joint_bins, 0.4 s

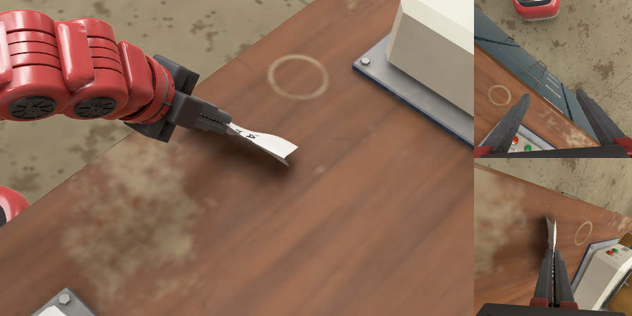R joints 5 7 25 25 72 -27 47, 649 -222 55, 56 34 -76, 45 64 62, 2. L joints 23 34 -19 1 7 -34 17, 705 105 183, 0 0 -100, 0 100 0, 80. Torso joints 777. Camera 603 -756 708, 8 59 -80, 100 -7 5

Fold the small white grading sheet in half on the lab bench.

142 124 119 124 142 134 94 1 128 128 128 128 128 128 128 255 128
